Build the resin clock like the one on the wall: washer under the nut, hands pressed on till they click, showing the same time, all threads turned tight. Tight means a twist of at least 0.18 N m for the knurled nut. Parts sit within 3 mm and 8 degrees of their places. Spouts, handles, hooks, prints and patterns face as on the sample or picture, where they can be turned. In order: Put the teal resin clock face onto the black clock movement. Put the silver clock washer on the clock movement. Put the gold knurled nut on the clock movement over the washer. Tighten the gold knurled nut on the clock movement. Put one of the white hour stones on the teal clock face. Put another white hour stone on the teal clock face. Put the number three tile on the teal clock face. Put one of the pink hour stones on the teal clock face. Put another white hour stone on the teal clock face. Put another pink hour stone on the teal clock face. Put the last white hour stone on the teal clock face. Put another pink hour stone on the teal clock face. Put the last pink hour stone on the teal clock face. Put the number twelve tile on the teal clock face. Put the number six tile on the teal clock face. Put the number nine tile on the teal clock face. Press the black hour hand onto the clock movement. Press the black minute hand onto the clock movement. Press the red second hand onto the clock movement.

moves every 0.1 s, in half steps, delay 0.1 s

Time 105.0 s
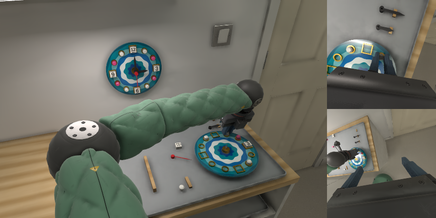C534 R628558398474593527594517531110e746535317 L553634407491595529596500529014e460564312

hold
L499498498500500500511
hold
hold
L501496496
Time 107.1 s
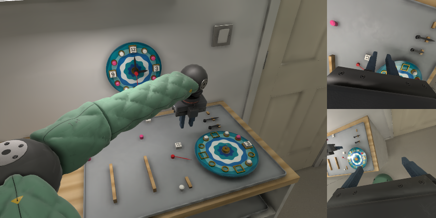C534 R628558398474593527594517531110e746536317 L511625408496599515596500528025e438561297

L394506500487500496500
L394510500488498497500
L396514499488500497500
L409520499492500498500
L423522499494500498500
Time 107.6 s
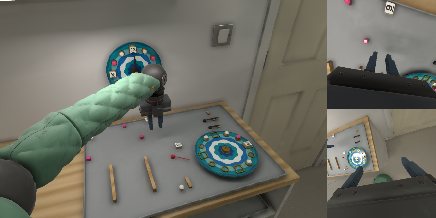C534 R628558398474593527594517531110e746536317 L482628409500600503596500529025e431565290

L448522500
L475518499
L492510498
hold
hold
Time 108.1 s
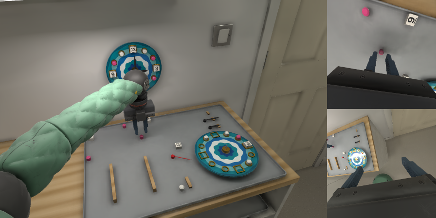C534 R628558398474593527594517531110e747537317 L470634409501600500596499529025e429568289

hold
L499508498
L497518497
L499522498
L499518498
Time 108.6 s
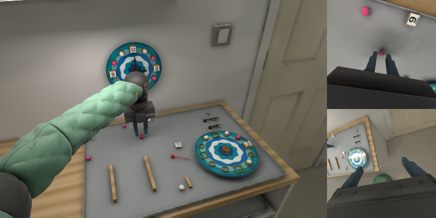C534 R628558398474593527594517531110e746536317 L470636409500600500596500529025e429569289

L499512498
L499506496
L501502496
hold
L499498498500500500475
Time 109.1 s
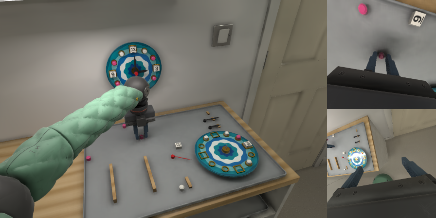C534 R628558398474593527594517531110e747536317 L470640409500600500596500529025e429571289

hold
hold
hold
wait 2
L501486498
L505472497
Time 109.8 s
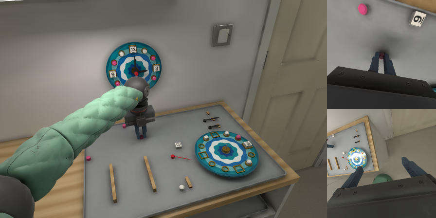C534 R628558398474593527594517531110e747536317 L470639409500600500596500529014e429571289

L519454491
L538444484
L562442479
L583454472e521476521
L594462469e524478524
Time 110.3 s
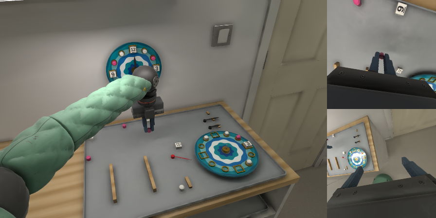C534 R628558398474593528594517531110e746537317 L483627405500600501596500529014e430564289

L596470470e524492524
L598474470
L599484466
L599488466
L601488469
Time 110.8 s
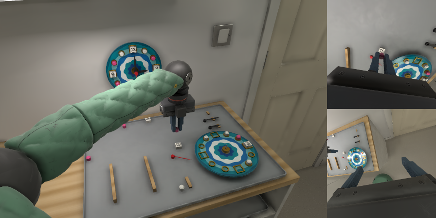C534 R628558398474593527594517531110e747536317 L510622397500600500596500529014e435561294

L603490469
L599494468
L599498466
L599500466
L599502468e552502538
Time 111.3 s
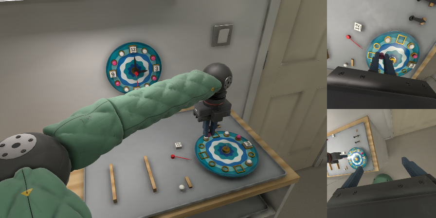C534 R628558398474593527594517531110e746536317 L537621389500600500596500529014e445560302

L599506468
L597512468
L597518468
L585526473
L567530478
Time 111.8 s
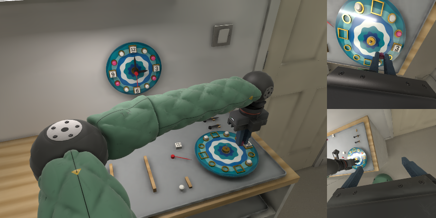C534 R629558398474593527594517531110e746535317 L563626381500600500596500529014e458561311

L540528484
L517522492
L504512495
hold
hold
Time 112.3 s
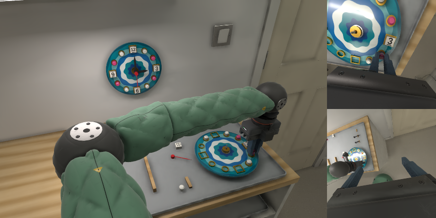C534 R628558398474593527594517531110e746535317 L569632379500600500596500529014e461565313

hold
L499498498
L499502498
L499506498
L499506498
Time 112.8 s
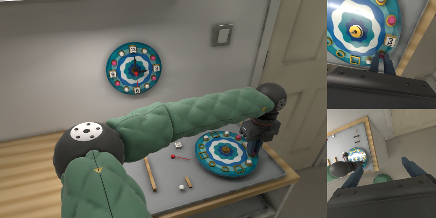C534 R628558398474593527594517531110e746535317 L569633379500600500596500529014e461565313

L501508498
hold
L499500498
hold
hold
L499496496502500501511
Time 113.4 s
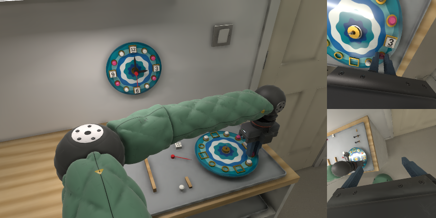C534 R628558398474593527594517531110e746535317 L568634379500600500596500529014e461566313

hold
hold
L501498498
hold
hold
L499486498
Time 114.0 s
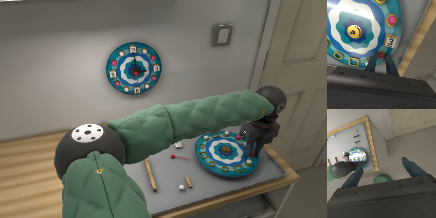C534 R628558398474593527594517531110e746535317 L569634379500600501596500529025e461566313

L497472497
L488456492
L473450484500502500500
L444464471500508500500
L417482457500516500500
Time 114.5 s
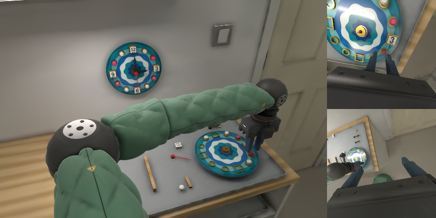C534 R628558398474593527594517531110e746535317 L565626378500600501596500528025e455561309

L402492451498522499500
L404496451498526499500
L407500454500526500500e433502445
L407502454500526500500
L406504452499526502500
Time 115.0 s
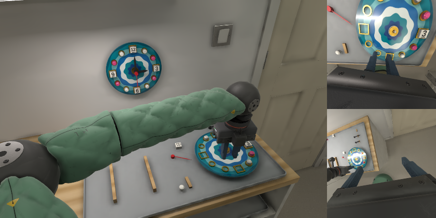C534 R628558398474593527594517531110e746536317 L539625366500600501600500506025e433561292

L406508452499526502500
L407510454500526500500
L407514454498526499500
L419520458498520499500e453512439
L433524464500514500500
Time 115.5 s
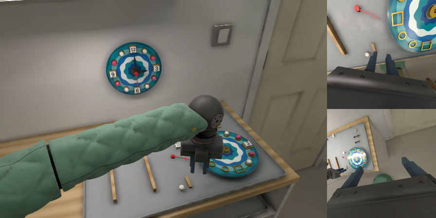C534 R628558398474593527594517531110e746536317 L514629354500600500598500482025e415563272

L461524478
L480520490499502502500
L493512496
L497502497
hold
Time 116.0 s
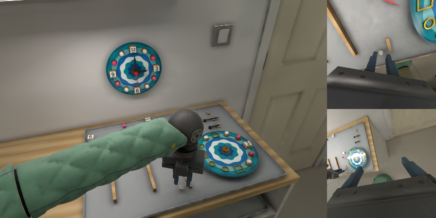C534 R629558398474593527594517531110e746536317 L506634350500600500597500477025e412565267

hold
L499506496
L501518498
L501522498
L499520498
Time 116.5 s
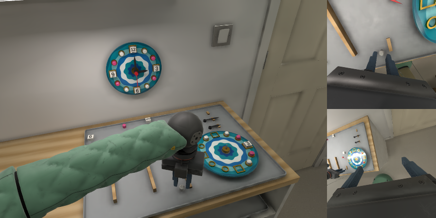C534 R628558398474593527594517531110e746536317 L506637350500600500597500477025e412567267

L499514498
L499508498
hold
hold
L501500498500500500475
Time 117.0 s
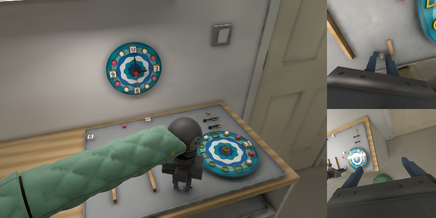C534 R628558398474593527594517531110e746536317 L506640350500600500597500477025e412569267

hold
hold
hold
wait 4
L501490496
L502478499
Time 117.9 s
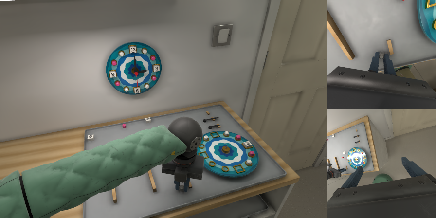C534 R628558398474593527594517531110e746536317 L506640350500600500597500477015e412568267

L517464505500492500500
L536456512500484500500
L555460518500476500500
L564470523500470500500e542488558
L570480524500468500500e550492564
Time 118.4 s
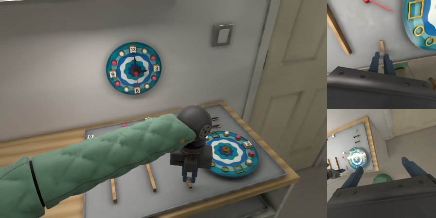C534 R628558398474593527594517531110e746536317 L515631353500600500600500491015e418564276

L571486527502468499500e553496563
L572492525502466499500
L572492525500468500500
L568498524500472500500
L560502522502478501500
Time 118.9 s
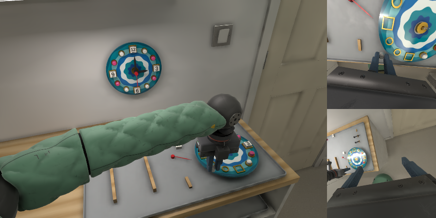C534 R628558398474593527594517531110e746536317 L535629361500600500598500521015e432563291

L538506513502488499500
L522508504
L506506500
L501500498500500500500
hold
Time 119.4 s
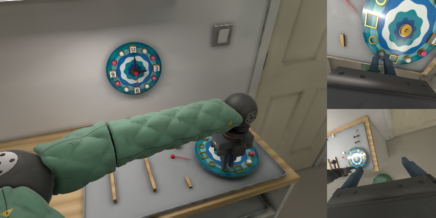C534 R628558398474593527594517531110e746536317 L542631364500600501596500529015e436565295

hold
hold
L499500498
L499504498
L499508498
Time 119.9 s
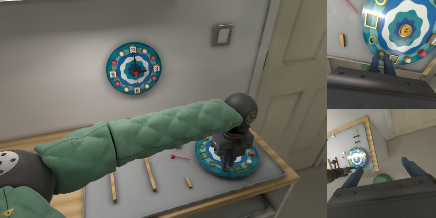C534 R629558398474593527594517531110e746536317 L542632364500600500596500529015e436565295

L499510498
L499508498
hold
hold
L499498498500500500510
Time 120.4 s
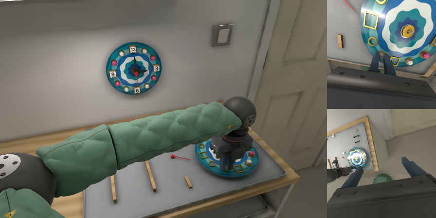C534 R628558398474593527594517531110e746536317 L542634364500600500596500529015e436566295

hold
hold
hold
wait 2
L499484496
L496472499
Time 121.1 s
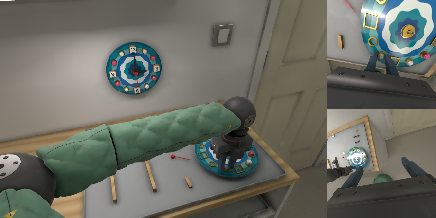C534 R628558398474593527594517531110e746536317 L542634364500600500596500529025e436566295

L478464512
L457464527502500501500
L431470543504502501500
L416482553506504502500e482488482
L409490557508504502500e482494482
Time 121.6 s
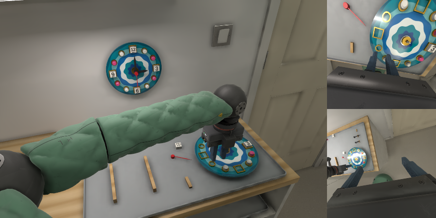C534 R628558398474593527594517531110e746536317 L531626371499600502596500528025e432562291

L406490560510506503500
L410492559510506503500
L410494559512506503500
L410496559512506503500
L410496557510506503500
